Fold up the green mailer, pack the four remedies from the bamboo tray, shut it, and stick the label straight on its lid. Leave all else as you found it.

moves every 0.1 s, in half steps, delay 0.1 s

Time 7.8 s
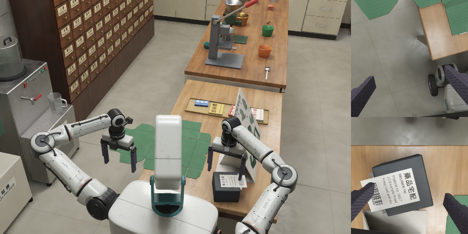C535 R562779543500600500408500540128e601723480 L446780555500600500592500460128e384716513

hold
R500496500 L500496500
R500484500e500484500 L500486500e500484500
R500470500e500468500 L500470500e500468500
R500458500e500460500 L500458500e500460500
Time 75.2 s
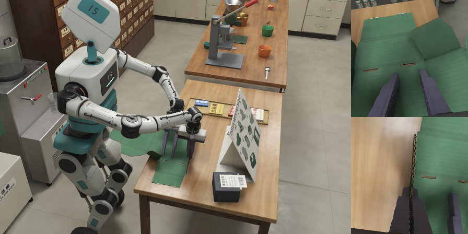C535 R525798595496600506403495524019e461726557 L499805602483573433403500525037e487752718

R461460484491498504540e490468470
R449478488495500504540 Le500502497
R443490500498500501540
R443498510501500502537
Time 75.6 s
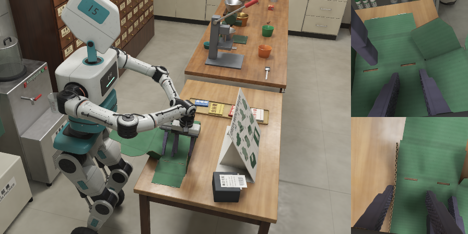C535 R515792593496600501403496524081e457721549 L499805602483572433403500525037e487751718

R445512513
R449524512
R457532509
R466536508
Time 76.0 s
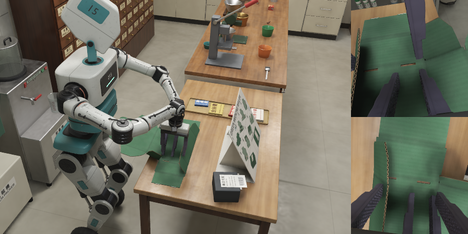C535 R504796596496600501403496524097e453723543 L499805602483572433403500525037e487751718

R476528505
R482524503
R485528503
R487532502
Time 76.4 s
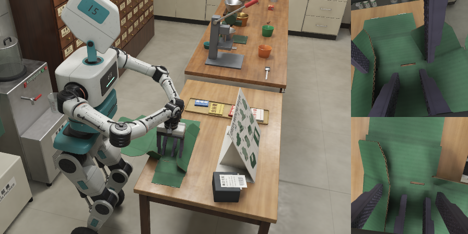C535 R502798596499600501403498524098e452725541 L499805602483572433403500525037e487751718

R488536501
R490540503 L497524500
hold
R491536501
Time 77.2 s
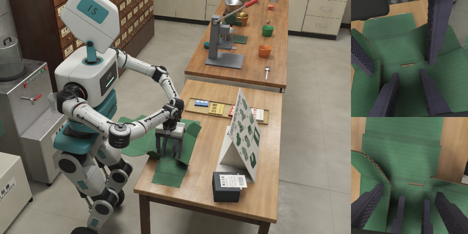C535 R501800597499600500403499524096e451726541 L499805602483572433403501525037e487751718

hold
R497524500
R499520498
hold
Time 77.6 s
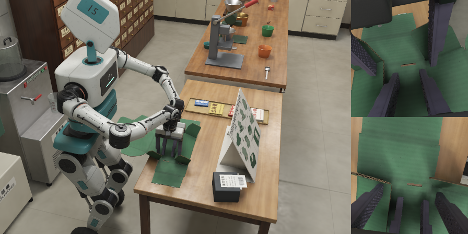C535 R500802597497600501403497524096e451727541 L499805602483572433403501525037e487751718

hold
R505496494502500506494
R513476491e504482502
R523464488501502504500e508476507 L497524500
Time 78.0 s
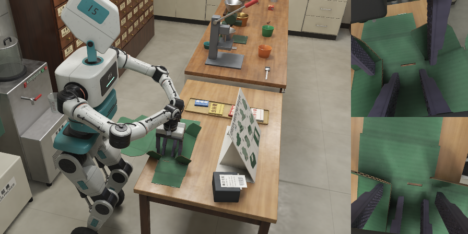C535 R501800597496600501403496524097e452726541 L499805602483572433403500525037e487751718

R533462488e513478515
R543466488
R548474487
R549484486
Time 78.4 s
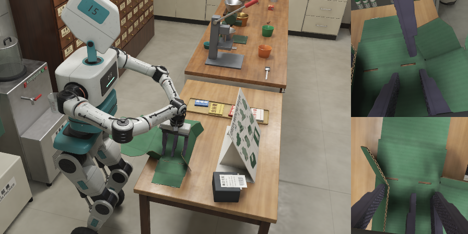C535 R510791594495600502403494525090e455721545 L499805602483572433403500525037e487751718

R549492486
R549500486
R543506488
R525506494
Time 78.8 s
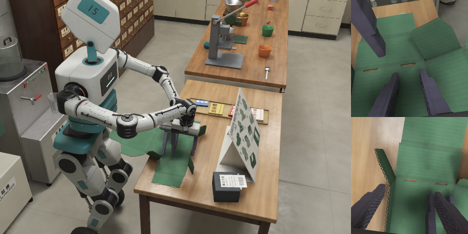C535 R520790591494600502403494525090e459721552 L499805602483572433403500525037e487751718

hold
R503502498
hold
hold
hold
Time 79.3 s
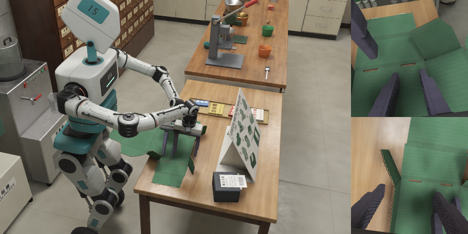C535 R521790591495600501403495525090e459721553 L499805602483572433403500525037e487751718

hold
R503504498
hold
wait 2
R502472499
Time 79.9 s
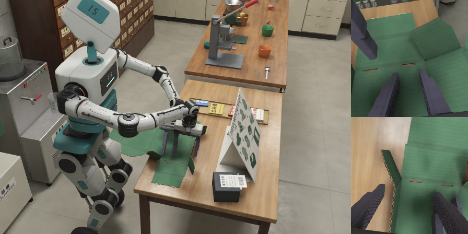C535 R521791591495600501403495525090e459721553 L499805602483572433403500525037e487751718

R499448498500494500500
R483462490502466499500e487478475
R466490480503436498484e474486454
R459506475502422496500
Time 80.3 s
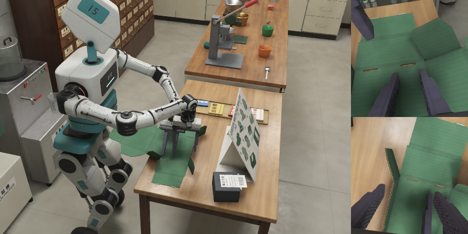C535 R517783589496600501400496499090e456717547 L499805602483572433403500525037e487751718

R460512480504420495464
R467524485505420496500
R475536489503422498476
R481546494502422496500
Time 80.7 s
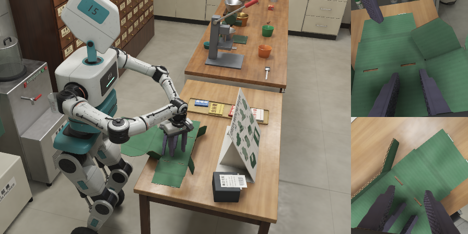C535 R509788585499600502419501441034e450720538 L499805602483572433403500525037e487751718

R485548496504420495496e485516483
R486548495504420495500
R488546497504426495500
R488548497503452498500
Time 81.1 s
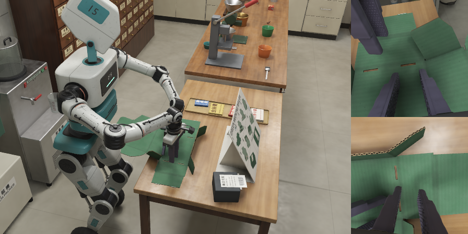C535 R506797585501600504460504408030e447723536 L499805602483572433403500525037e487751718

R488546497502480499500 L497522500
R492538496500494500500 L498514501
R499526498 L500504500
R503514500 L500498500
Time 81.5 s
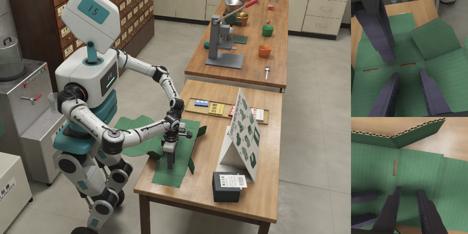C535 R504806584501600505476505403030e445728534 L499805602483573434403500525037e487751718

R501504502 L501490504
L508464521500504500500
L518440539502508499521
L520432545504512499500
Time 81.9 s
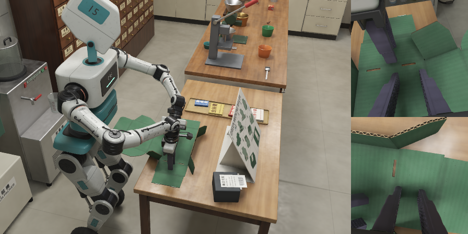C535 R504807584501600505475505403030e445728534 L501797606482574435404500527037e488747721

L523432542506514498540
L536438538506516498532
L550450531506518498521
L565466514504518499500e519464459
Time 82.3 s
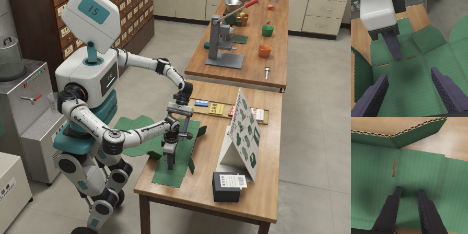C535 R504807584501600505475505403030e445728534 L508785614477576440407500537089e490741723

L578482502504518499500
L585492497505514496500
L577502491503508498500
L533534471
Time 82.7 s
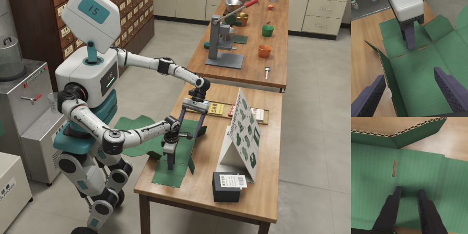C535 R504807584501600505475505403030e445728534 L525781615470578445412500548090e494734710

L486570451502500499500
L466590443
L467586445
L471570454e487526472
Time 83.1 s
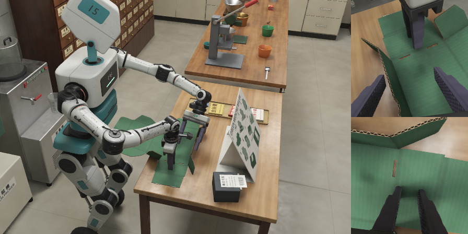C535 R504807584501600505475505403030e445728534 L522796605469579446413499549090e493738697

L476552468
L487532482498500494500
L497522492496500491500
L499518496496498491500
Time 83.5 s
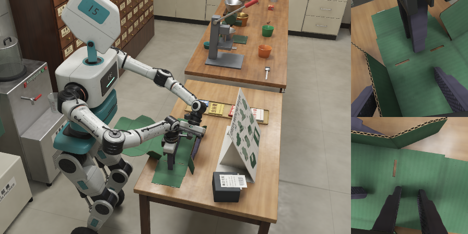C535 R504806585501600505475505403030e445728534 L518805598472579445413503549090e491743694

R500502497 L499524496497498492500
L499526496498500494500
L498526494
hold
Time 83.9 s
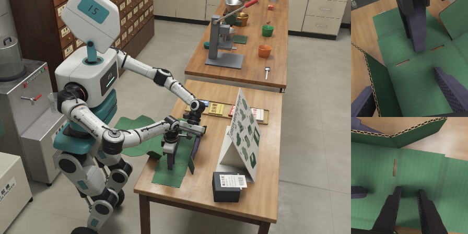C535 R504806584501600505475505403030e445728534 L518804598472578444413504549090e491744695

hold
R499478496500500500540
R495456496500500500540
R489446508500500500540
R482450523500500500540
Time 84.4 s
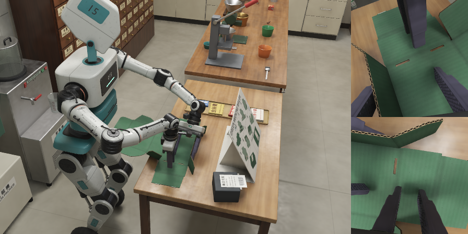C535 R503800584502600505475505403036e444725533 L518804598472578444413504549090e491744694

R469460532501500502540
R456476535501500502521e495484494
R446488535e496484495
R442496540e499494498
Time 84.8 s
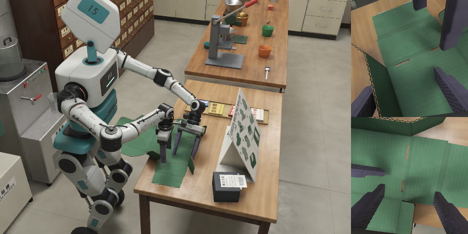C535 R494792592502600505475505403090e443721531 L518804598472578444413504549090e491744694

R459500550
R483500557
R498498561
R505496561506500501500
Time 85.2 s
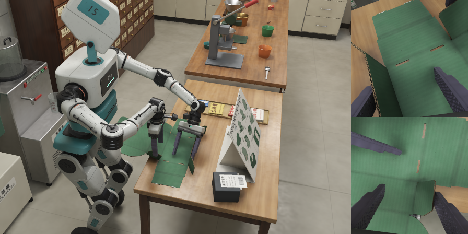C535 R487791603502600505475505403090e448722536 L518804598472578445413504549090e491744694

R505500561518500497500 L499526496
R504510559528500494500
R500524547531498492500
R498536531531500492500
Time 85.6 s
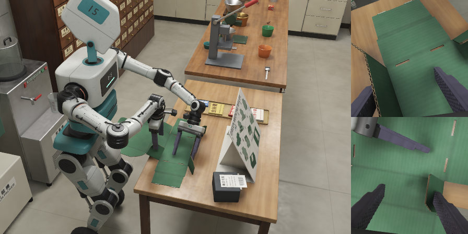C535 R487792615504599516475517405090e449725538 L518804598472578444413504549090e491744694

R499538516530500493500
R502534506525500494500
R503524500516500495500
R503516500
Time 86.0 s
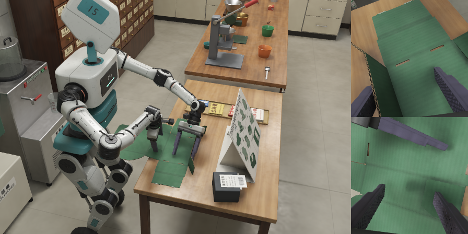C535 R487800620510592538477539411090e439735531 L518804598472578444413504549090e491744695

hold
hold
hold
R484492475496500508460
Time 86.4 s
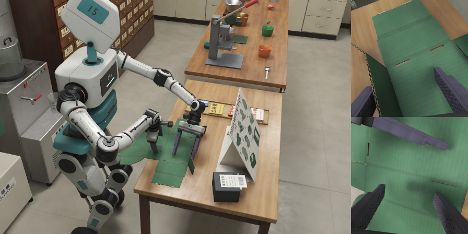C535 R487800620510592539477540411089e439735531 L518804598472578444413504549090e491744694

R463476450489500515460
R451458449487498517460e489456481
R447450457486498518500e491458484
R453466453484498519500e491472487
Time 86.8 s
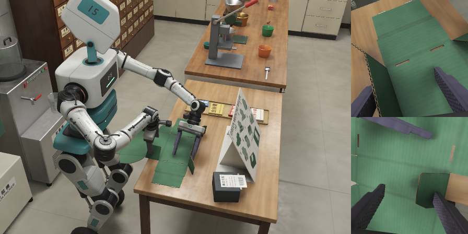C535 R478793611501595532474531408084e436727527 L518804598472578444413504549090e491744694

R461486447485498516460e489480488
R476502453488498514460e491490491
R492508466492498513460e499498498
R499508481496498508460e505496504
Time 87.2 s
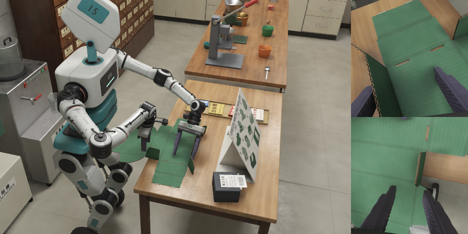C535 R471790601490597522473519406048e435725525 L518804598472578444413504549090e491744694

R501504494498498504463e503500500
Re503498500
R502500499500500500500
hold
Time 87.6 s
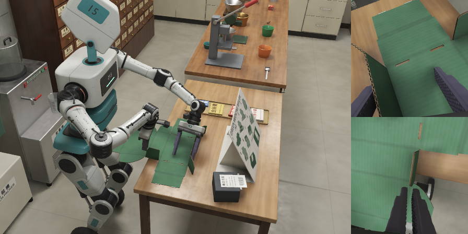C535 R471791600487597521473517405009e435724525 L518804598472578444413504549090e491744694

hold
hold
hold
R492520499494498492500
R487534499489498485500 L500528493497498492500
